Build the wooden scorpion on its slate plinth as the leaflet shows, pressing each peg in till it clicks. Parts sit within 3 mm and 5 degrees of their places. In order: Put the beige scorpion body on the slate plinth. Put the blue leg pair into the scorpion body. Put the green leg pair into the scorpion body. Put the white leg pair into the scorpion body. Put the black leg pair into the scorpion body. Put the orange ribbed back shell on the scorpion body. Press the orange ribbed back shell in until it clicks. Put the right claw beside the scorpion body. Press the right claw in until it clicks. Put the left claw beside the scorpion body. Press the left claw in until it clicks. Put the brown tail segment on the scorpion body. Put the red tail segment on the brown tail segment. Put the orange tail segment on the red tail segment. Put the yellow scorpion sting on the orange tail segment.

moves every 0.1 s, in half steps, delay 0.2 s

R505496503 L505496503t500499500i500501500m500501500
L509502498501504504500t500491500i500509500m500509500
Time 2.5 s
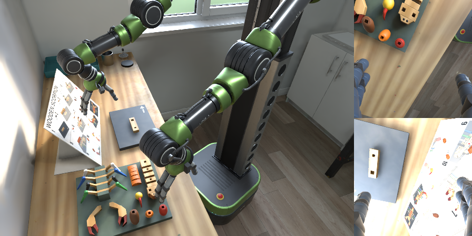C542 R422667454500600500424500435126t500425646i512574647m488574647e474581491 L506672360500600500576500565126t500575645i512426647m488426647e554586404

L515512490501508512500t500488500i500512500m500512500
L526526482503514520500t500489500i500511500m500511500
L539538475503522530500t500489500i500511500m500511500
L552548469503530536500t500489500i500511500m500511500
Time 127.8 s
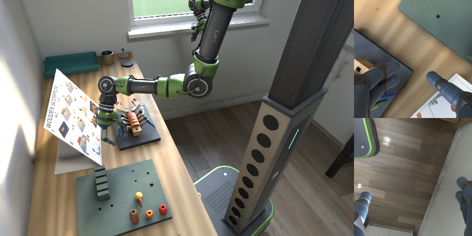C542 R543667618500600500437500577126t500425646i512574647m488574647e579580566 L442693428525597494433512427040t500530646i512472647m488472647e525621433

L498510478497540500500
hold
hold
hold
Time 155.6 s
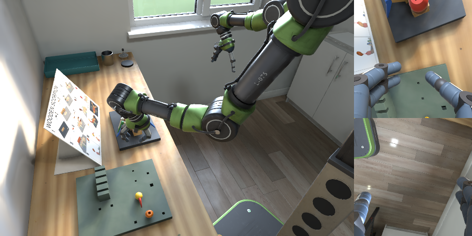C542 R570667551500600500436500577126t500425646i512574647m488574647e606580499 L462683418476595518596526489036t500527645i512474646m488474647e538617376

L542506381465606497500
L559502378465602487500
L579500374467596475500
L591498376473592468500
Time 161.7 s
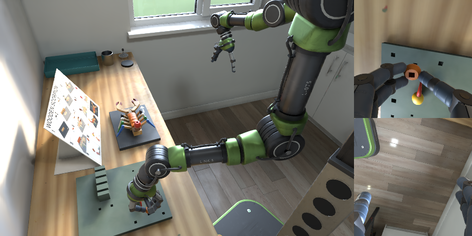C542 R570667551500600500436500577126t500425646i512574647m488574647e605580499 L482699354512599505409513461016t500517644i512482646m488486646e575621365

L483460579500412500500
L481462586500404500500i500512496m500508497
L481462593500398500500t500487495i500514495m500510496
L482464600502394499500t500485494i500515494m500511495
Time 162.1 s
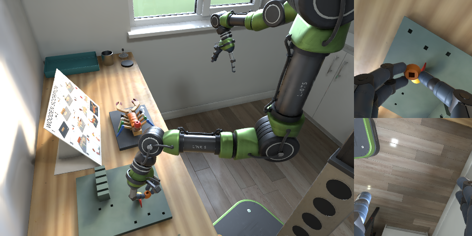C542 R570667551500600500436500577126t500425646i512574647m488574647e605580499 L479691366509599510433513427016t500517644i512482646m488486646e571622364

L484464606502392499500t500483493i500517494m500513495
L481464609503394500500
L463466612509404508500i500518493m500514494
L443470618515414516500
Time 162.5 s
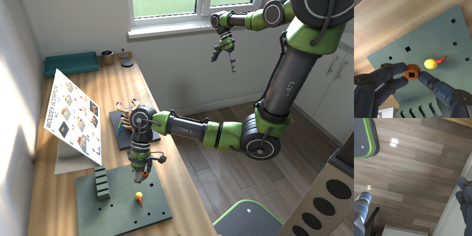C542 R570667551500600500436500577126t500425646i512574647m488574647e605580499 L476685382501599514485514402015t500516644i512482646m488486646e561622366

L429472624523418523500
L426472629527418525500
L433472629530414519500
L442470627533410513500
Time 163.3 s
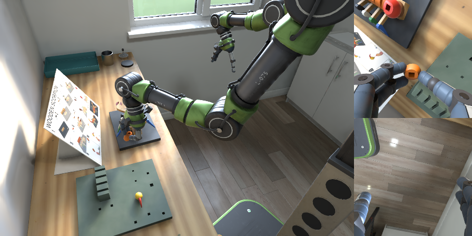C542 R570667551500600500436500577126t500425646i512574647m488574647e606580499 L457676422467592520570538439015t500516644i512482646m488486646e539617379

L516472589511406469500
L527474580503408465500
L534478573494412464500
L532486564490420465500
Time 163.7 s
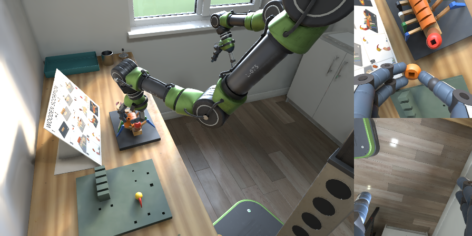C542 R570667551500600500436500577126t500425646i512574647m488574647e606580499 L456672438467594511593534488015t500516644i512482646m488486646e531612387

L523504548490440475500
L511520530496462485500
L504522515t500486495i500516494m500512495
Lt500490496i500513495m500509496
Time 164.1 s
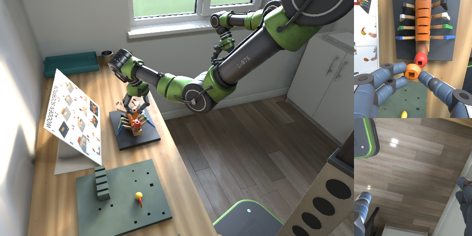C542 R570667551500600500436500577126t500425646i512574647m488574647e606580499 L461670449484599496594517530015t500516644i512482646m488486646e523606395

hold
hold
hold
hold
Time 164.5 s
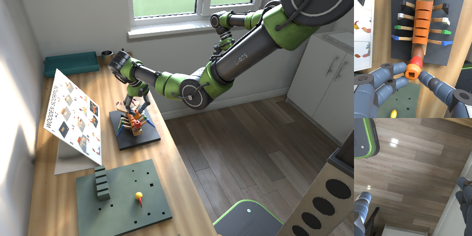C542 R569667551500600500436500577126t500425646i512574647m488574647e606580498 L461673451487599494592515538015t500517644i512482646m488486646e522605397

L502500499498500497500
L502500499493502495500
L500502500491502492500
L499502498489504489500
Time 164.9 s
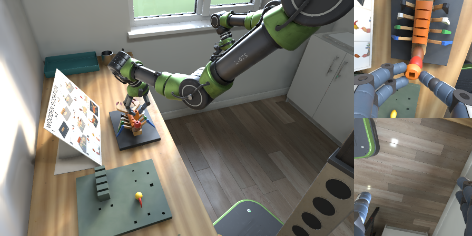C542 R570667551500600500436500577126t500425646i512574647m488574647e606580499 L461673451487599494592514537015t500517644i512482646m488486646e522604397

L500504497487504487500
L500502497489504489500
L502500499491502489500
L502500499494502492500
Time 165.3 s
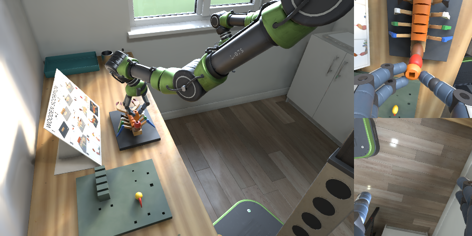C542 R569667551500600500436500577126t500425646i512574647m488574647e606580499 L461674451493599487593511535015t500517644i512482646m488486646e517600400

L503504498
L502508496
L502512496
L503510498
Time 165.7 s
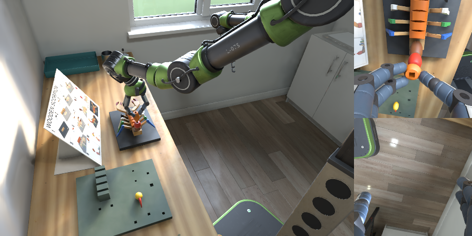C542 R569667551500600500436500577126t500425646i512574647m488574647e606580498 L461675451497599484594508533015t500517644i512482646m488486646e513595404

L502506499
hold
L502500499
hold
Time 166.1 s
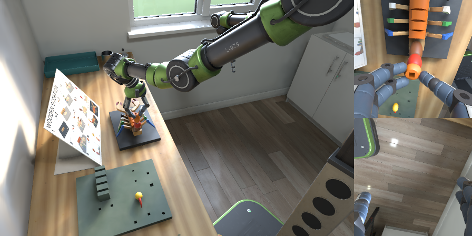C542 R570667551500600500436500577126t500425646i512574647m488574647e606580498 L461677451498599484594508533015t500517644i512482646m488487645e512594404

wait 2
L503502498
L503508495
L505510493
L507514492t500488496i500514495
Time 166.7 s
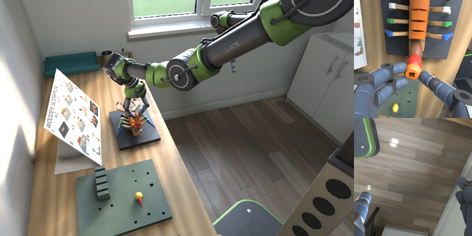C542 R570667551500600500436500577126t500425646i512574647m488574647e606580498 L461677451497599484594508533015t500517644i512482646m488487645e512594404

L505518491t500486495i500516494m500510497
L507522489t500484494i500517493m500511496
L507524487t500483494i500518493m500512496
L507528487t500482492i500516494m500513495
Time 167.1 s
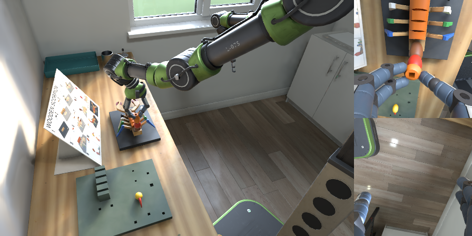C542 R570667551500600500436500577126t500425646i512574647m488574647e606580499 L461678451497599484594508533015t500517644i512482646m488487645e512593405

hold
L507526487
hold
hold
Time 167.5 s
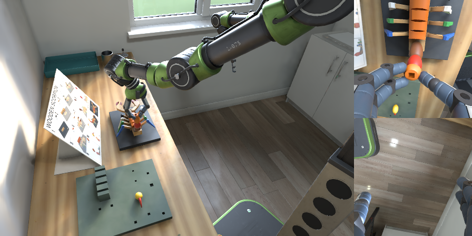C542 R570666551500600500436500577126t500425646i512574647m488574647e606580499 L461678451496599484594509533015t500516643i512482646m488487645e511593405

hold
L504514492t500487495i500512496m500510497
L503502498t500495499i500504499m500503499
L503500498t500501500i500499500m500499500
Lt500502500i500498500m500498500
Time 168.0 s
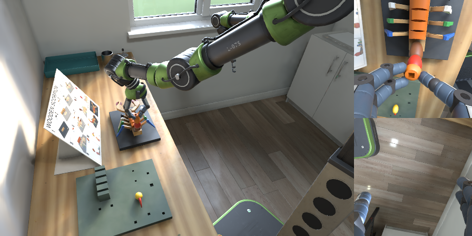C542 R570667551500600500436500577126t500425646i512574647m488574647e605580499 L461678451496599484594509533015t500516643i512482646m488486644e512593405

L502500496t500503500i500497500m500496500
L502496496t500504500i500496500m500495500
L505478496t500507501i500495500m500491501
L502458496501504502500t500509502m500492502
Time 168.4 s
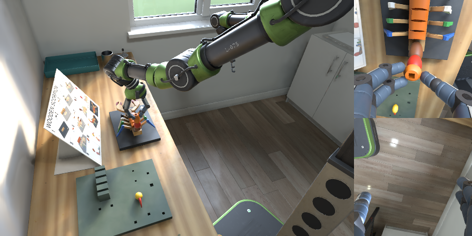C542 R569667551500600500436500577126t500425646i512574647m488574647e606580499 L461678451497599484594508533020t500519643i512479646m488484645e512594404

L489446489506516511500t500505502m500494502
L473444478512534521500t500502501i500498500m500496501
L458462462514558535500
L448480449513576543500
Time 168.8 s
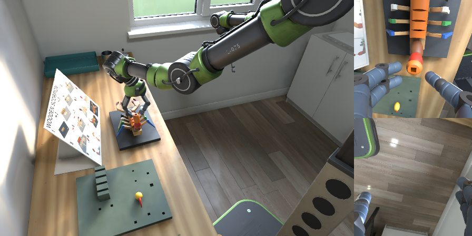C542 R569667551500600500436500577126t500425646i512574647m488574647e606580498 L460673450495599485595509531035t500528645i512475646m488476646e514596403

L451498437506590543500
L460506430500596538500
L476510420488598530500
L491514411480598520500
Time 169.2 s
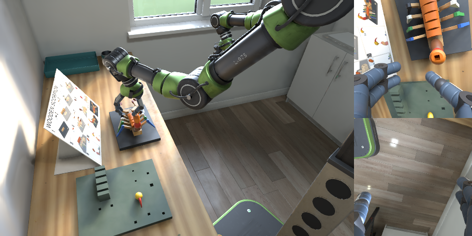C542 R570667551500600500436500577126t500425646i512574647m488574647e606580498 L453669445475597497597525502037t500528645i512473646m488474647e522605395

L509516401473598511500
L526520393468596502500
L544522384467592490500
L561524376465588481500
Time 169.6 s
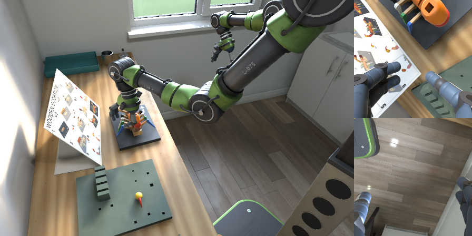C542 R570667551500600500436500577126t500425646i512574647m488574647e606580499 L448671430462592511574538445037t500528645i512473646m488474647e530612387

L572524375469584473500
L578526378475584471500
L559528388483590478500
L538532399490598487500
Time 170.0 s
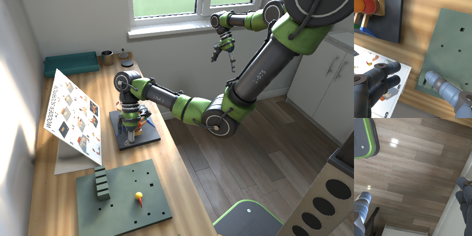C542 R570667551500600500436500577126t500425646i512574647m488574647e606580499 L456675411475596511539521410037t500528645i512473646m488474647e540617379

L523534409495604494500
L516534414498608497500
L514534418499608498500
L517536421500606500500
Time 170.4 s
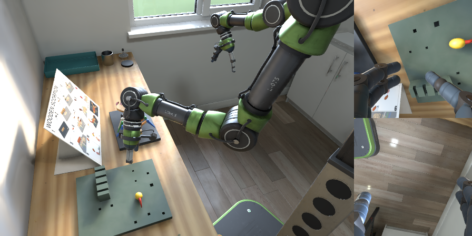C542 R570667551500600500436500577126t500425646i512574647m488574647e606580499 L464680394491599514489513401037t500528645i512473646m488474647e551620371

L519538427500602500500
L520540431500596500500
L519542440500586500500
L517544446500572500500
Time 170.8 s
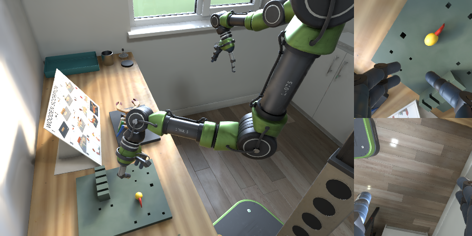C542 R570667551500600500436500577126t500425646i512574647m488574647e605580499 L467686381503599516435514425037t500528645i512473646m488474647e561622366

L513546462500552503500
L510544474500534503500
L507532487
L504516492500508500500
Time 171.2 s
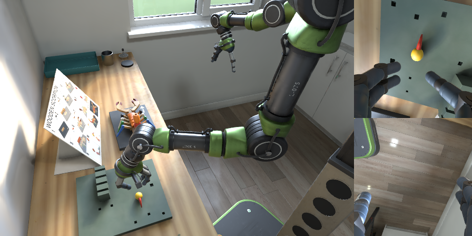C542 R570667551500600500436500577126t500425646i512574647m488574647e605580499 L469693373509599513410514459037t500528645i512473646m488474647e565622365

hold
hold
hold
hold
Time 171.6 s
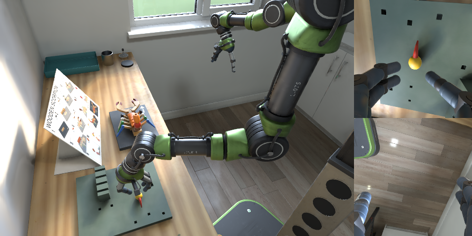C542 R570667551500600500436500577126t500425646i512574647m488574647e605580499 L470697371510599512407514467037t500528645i512473646m488474647e565622365

L501520502
L502540503
L502552503
L501552502
L500542500
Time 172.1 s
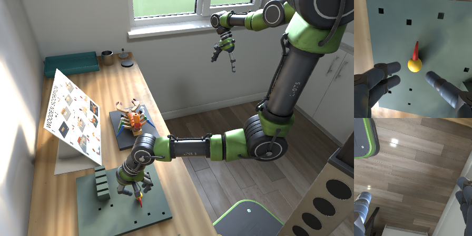C542 R570667551500600500436500577126t500425646i512574647m488574647e605580499 L470700371510599512407514467037t500528645i512473646m488474647e565622365

L502532499
L502518499
hold
hold
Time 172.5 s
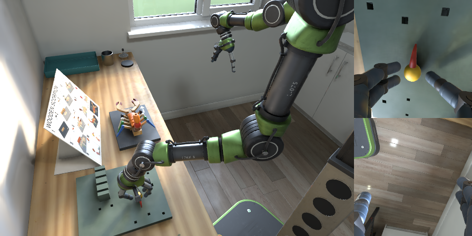C542 R570667551500600500436500577126t500425646i512574647m488574647e605580499 L470708371510599512407514467037t500528645i512473646m488474647e562622365

hold
Lt500496500i500504500m500504500
Lt500495500m500505500
Lt500495500i500504500m500505500
Lt500495500i500504500m500505500
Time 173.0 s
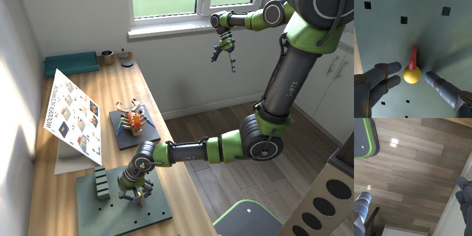C542 R570667551500600500436500577126t500425646i512574647m488574647e605580499 L470709371510599512407514467033t500526645i512475646m488475647e562622365

Lt500495500i500504500m500505500
Lt500495500i500504500m500505500
Lt500498500i500504500m500505500
Lt500496498i500502499m500503499
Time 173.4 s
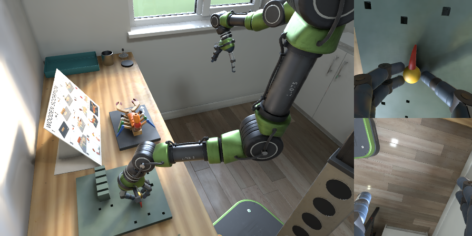C542 R570667551500600500436500577126t500425646i512574647m488574647e605580499 L470709371510599512407514467023t500520646i512479646m488481647e562622365

Lt500488495i500508497m500508497
Lt500480491i500514495m500514494
Lt500480491i500515495m500516494
Li500516495m500516494
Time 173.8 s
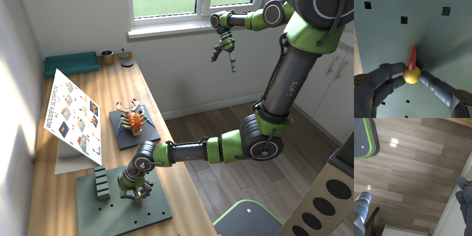C542 R570667551500600500436500577126t500425646i512574647m488574647e605580499 L470709372510599512407514467019t500518645i512481646m488482647e562622365

L502496499i500516494
L502484499
L502468499500498500500
L501454504500492500500
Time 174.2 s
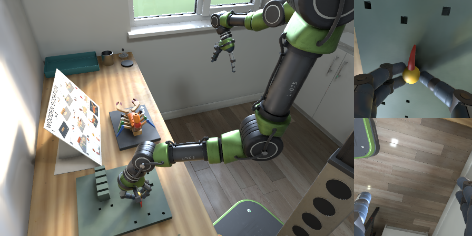C542 R570667551500600500436500577126t500425646i512574647m488574647e605580499 L470709372510599512407514467018t500517644i512481646m488483646e562622365

L499446511500482500500
L494442525499462498500
L490440539499442498500
L488442553499422498500
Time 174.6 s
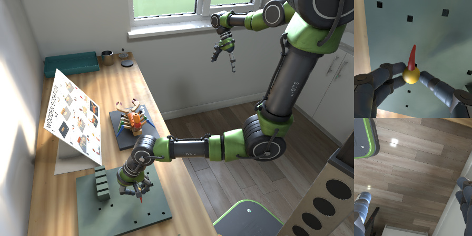C542 R570667551500600500436500577126t500425646i512574647m488574647e605580499 L470702373509599513409514461018t500517644i512481646m488483646e564622365

L488444563497408500500
L489446570497398500500
L491448576497392500500
L491448583499388498500
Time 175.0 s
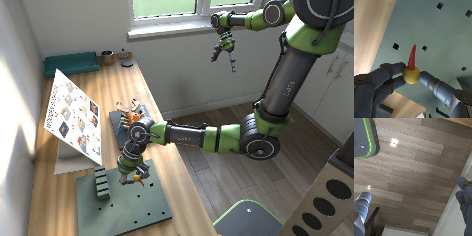C542 R570667551500600500436500577126t500425646i512574647m488574647e605580499 L468694380505599515429514431018t500517644i512481646m488483646e561622366

L494450586500386497500
L489452593504390499500
L478454601508394504500
L456458613517402512500
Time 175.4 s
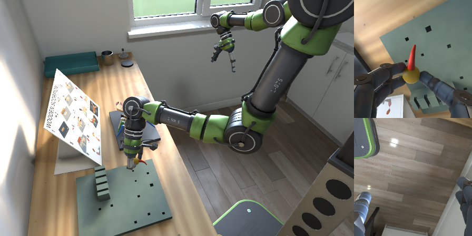C542 R570667551500600500436500577126t500425646i512574647m488574647e605580499 L466684395495599514490514402018t500517644i512481646m488483646e552621370

L439460624525408519500
L435460627532408521500
L442460627536406517500
L457460620536404507500
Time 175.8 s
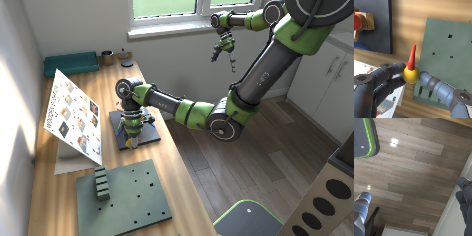C542 R570667551500600500436500577126t500425646i512574647m488574647e606580499 L458678414478596517541524412018t500517644i512481646m488483646e541617378

L473462612534402499500
L490462601531400488500t500482493m500517493
L506464595525398480500
L521464585518400471500
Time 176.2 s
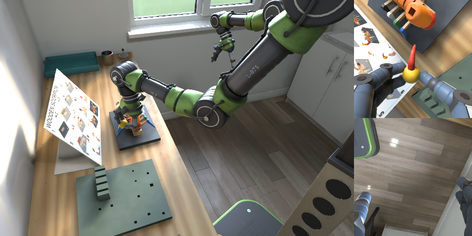C542 R570667551500600500436500577126t500425646i512574647m488574647e606580499 L451672433464592518578540452018t500517644i512481646m488483646e532613385

L534464575509402463500
L545468564498408458500
L548474551491418459500
L538494536491438469500
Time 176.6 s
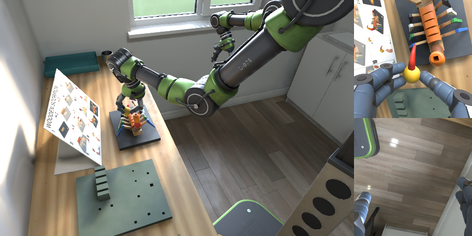C542 R570667551500600500436500577126t500425646i512574647m488574647e606580499 L454666447471596507596528505018t500517644i512481646m488483646e526608392

L524512524494460482500
L511518511498480491500
hold
hold
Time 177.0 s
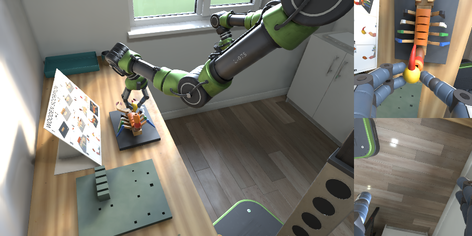C542 R569667551500600500436500577126t500425646i512574647m488574647e606580499 L460666453487599494592514536018t500517644i512481646m488483646e521603398

L502500499
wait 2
L502502499497500502500
L502506499494500502500
L503510500492500503500
